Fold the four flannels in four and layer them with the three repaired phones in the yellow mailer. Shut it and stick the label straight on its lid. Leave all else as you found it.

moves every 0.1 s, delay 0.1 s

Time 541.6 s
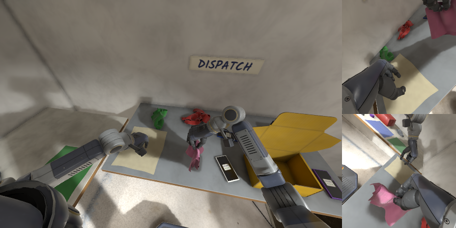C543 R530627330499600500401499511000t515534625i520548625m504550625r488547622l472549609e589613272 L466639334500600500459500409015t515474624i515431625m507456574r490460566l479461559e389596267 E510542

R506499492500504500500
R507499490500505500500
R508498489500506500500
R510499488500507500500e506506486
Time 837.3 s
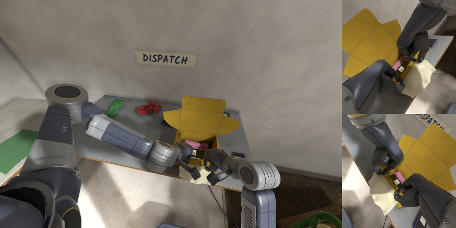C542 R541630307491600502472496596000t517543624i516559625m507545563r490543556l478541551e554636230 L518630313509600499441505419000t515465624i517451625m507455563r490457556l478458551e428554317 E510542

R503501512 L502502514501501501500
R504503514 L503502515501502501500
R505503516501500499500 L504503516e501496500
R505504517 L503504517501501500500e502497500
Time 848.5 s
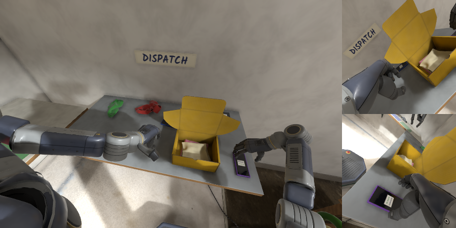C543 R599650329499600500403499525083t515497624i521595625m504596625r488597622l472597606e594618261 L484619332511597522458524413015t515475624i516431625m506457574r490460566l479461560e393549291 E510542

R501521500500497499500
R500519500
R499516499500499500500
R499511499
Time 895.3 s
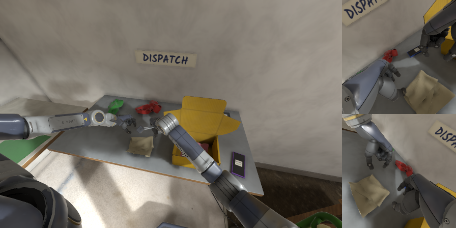C543 R479633357485599508465488593021t515522624i515572626m507544574r490540566l479539559e550616280 L444636366521598502466510407022t515479624i515428625m507456574r490460565l478461559e390547284 E510542

R530485481501502500500 L500489498500501500500
R530487481501502500500e517510488 L500490498
R531489480501503499500 L501492498e498501497
R533490478502503499500 L501493497e498501497
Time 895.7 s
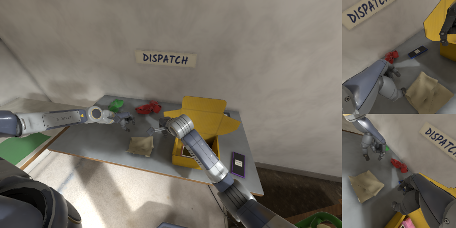C543 R493626348485598510469486594021t515522624i515572626m507544574r490540566l479539559e559622273 L443631366521598503465510407022t515479624i515428625m507456574r490460565l478461559e389544282 E510542

R536491476502503499500 L501494497e498501497
R539491475502504500500 L501494497e498504498
R540492475502504500500 L500495497e497503496
R541493475502504499500 L500495498e499502499
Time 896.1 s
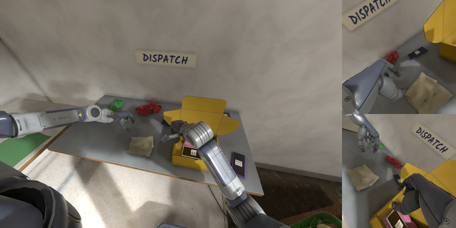C543 R507622340486598514473483595021t515522624i515572626m507544574r490540566l479539559e563627265 L443629365521598503464510407022t515479624i515428625m507456574r490460565l478461559e388544281 E510542

R543495475501504499500 L500495499
R544496476501503499500 L501496498
R543497478502503499500 L501496498e499502499
R542499480502504499500 Le498503498
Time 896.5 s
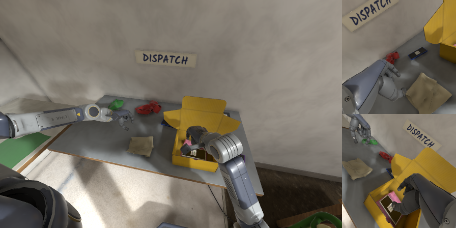C543 R526619330488598517478480596021t515522624i515572626m507544574r490540566l479539559e566632252 L443627365521598503465510407022t515479624i515428625m507456574r490460565l478461559e388544280 E510542

R542500481501504499500 L500497499
R542500482501504498500 L501497499
R542500483501504498500 L501497499
R541500483501504498500
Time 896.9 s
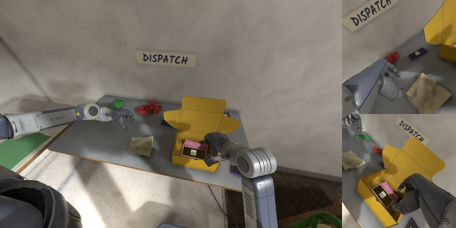C542 R546619321491597521485478596021t515522624i515572626m507544574r490540566l479539559e564636237 L443626365521598503465510407022t515479624i515428625m507456574r490460565l478461559e387544279 E510542

R540500484501504498500 L501498499
R537500486501504498500 L500498499
R534500488501504498500 L500498499
R530500490501503498500
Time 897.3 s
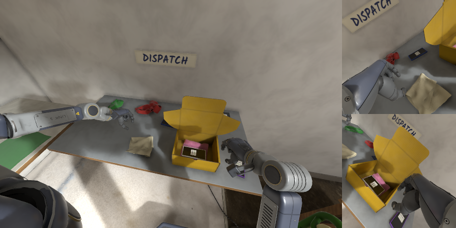C542 R561619316495597523489476597021t515522624i515572626m507544574r490540566l479539559e561636233 L443626365521598503465510407022t515479624i515428625m507456574r490460565l478461559e387544279 E510542

R525500492500502499500
R519500493500502499500 L501499499
R514500495
R508500497
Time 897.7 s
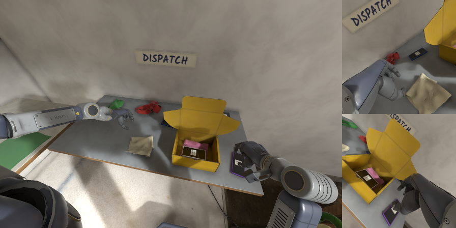C542 R573619312498597524493476597021t515522624i515572626m507544574r490540566l479539559e560636232 L443626365521598503465510407022t515479624i515428625m507456574r490460565l478461559e387544279 E510542

hold
hold
hold
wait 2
L503498500501500499500
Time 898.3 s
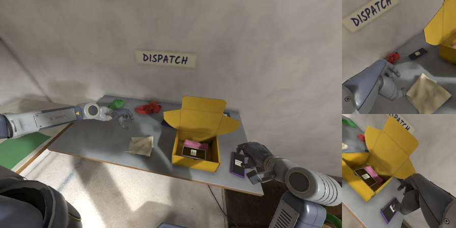C542 R574619312498597524493476597021t515522624i515572626m507544574r490540566l479539559e561636232 L443626365521598503465510407022t515479624i515428625m507456574r490460565l478461559e387544279 E510542

L510494501503502497500
L520490504506503495500e500505503
L528485506509504493500e501504504
L535480508512504491500e501508505
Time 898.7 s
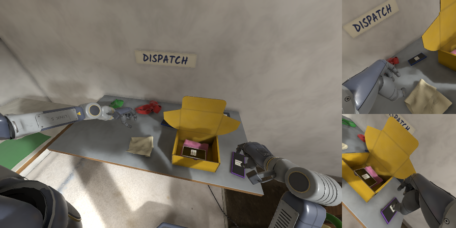C542 R574619312498597524493476597021t515522624i515572626m507544574r490540566l479539559e561636232 L451622368528595510462521410022t515479624i515428625m507456574r490460565l478461559e387546280 E510542

L539474510515503489500e500512505
L540468512517502487500e500516506
L537465512518499487500
L532465512518495489500e501520507
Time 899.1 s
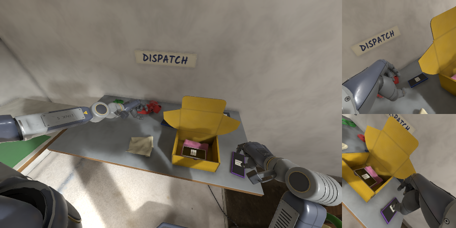C542 R574619312498597524493476597021t515522624i515572626m507544574r490540566l479539559e561636232 L468608374545584531466548419022t515479624i515428625m507456574r490460565l478461559e387551283 E510542

L525467512516491491500e502520508
Re499500499 L517472510512488493500e503523508
L510480507508486496500e503526507
Re501500500 L504491502503485500500e504525507
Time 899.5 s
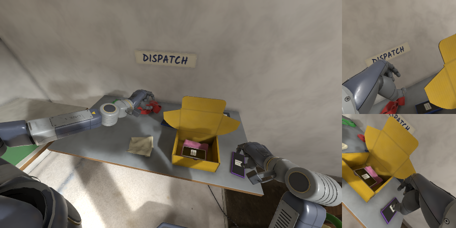C543 R574620312498597524493476597021t515522624i515572626m507544574r490540566l479539559e560636231 L476596380545571554485565426022t515479624i515428625m507456574r490460565l478461559e388561286 E510542

L501501496497485503500e504524506
L500512490492487507500e506523507
L500520483487491510500e508522507
L502526475484495512500e506520505
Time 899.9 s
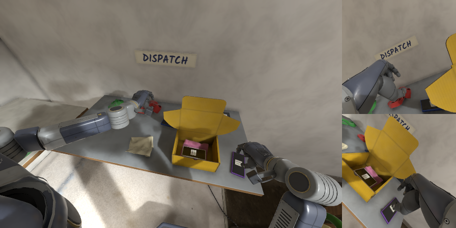C542 R574619312498597524493476597021t515522624i515572626m507544574r490540566l479539559e561636232 L475599377530578554495558419022t515479624i515428625m507456574r490460565l478461559e390568288 E510542

L504528468482499513500e506517505
L505527463481503513500e508516505
L506524461482506513500e507515504
L506520463484508512500e506512504
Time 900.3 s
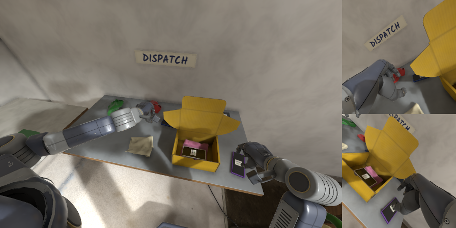C542 R574619312498597524493476597021t515522624i515572626m507544574r490540566l479539559e561636232 L477612362514594530486532406022t515479624i515428625m507456574r490460565l478461559e393577290 E510542

L505516466486509510500e505509503
L505511471488509507500e504508502
L503507479491507505500e504506502
L502504487495504503500e503503502
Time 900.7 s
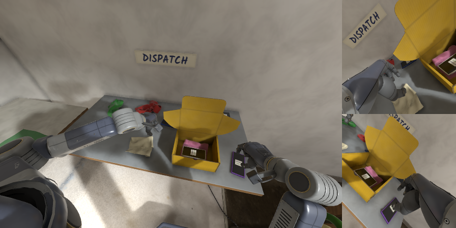C542 R574619312498597524493476597021t515522624i515572626m507544574r490540566l479539559e561636232 L479618348504599510470511405022t515479624i515428625m507456574r490460565l478461559e395581290 E510542

L501501494e502501501
hold
L500499499500500500500
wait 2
Lt500502501i500497501m500500503r500500501
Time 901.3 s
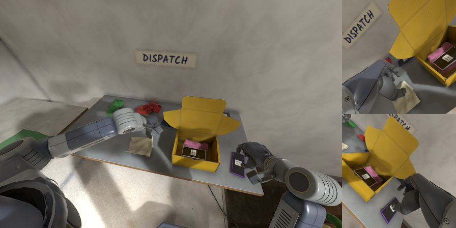C542 R574619312498597524493476597021t515522624i515572626m507544574r490540566l479539559e561636232 L479619346502600507468507406022t515479624i515428625m507456574r490460565l478461559e395582291 E510542

Lt500511502i501487502m499500516r500502510l501501504
Lt500523501i503477501m498482539r498493535l501502520
Lt500529498i503473498m496449546r496463553l498482544
Lt501523496i504480497m498444534r497441545l493447543
Lt500513497i504488497m500456513r498445522l491436523
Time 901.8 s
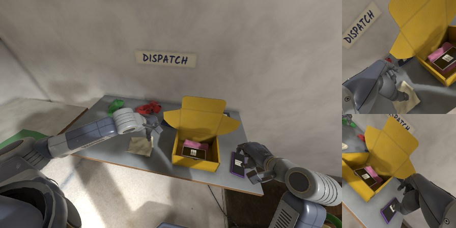C542 R574619312498597524493476597021t515522624i515572626m507544574r490540566l479539559e561636232 L479619346502600507468507406074t515503625i518402626m504427620r487443612l479457593e395582291 E510542

Lm501478501r501465503l495455502
Lt500502500r501484498l499479493
Ll501492496
hold
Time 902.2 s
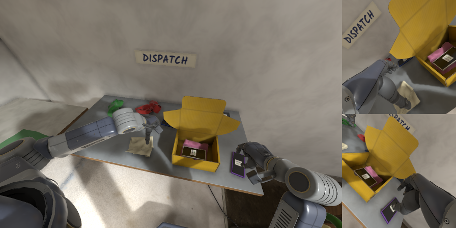C542 R574619312498597524493476597021t515522624i515572626m507544574r490540566l479539559e561636232 L479619346502600507468507406096t515512623i521394624m504395625r487396622l472400605e395582291 E510542

hold
L506500498t500488502i500510502m500508500r500508500l500504502
L512500498499499500500t500489501m500512500r500511500l500508504
L519500498t500493501i500509501r500506500
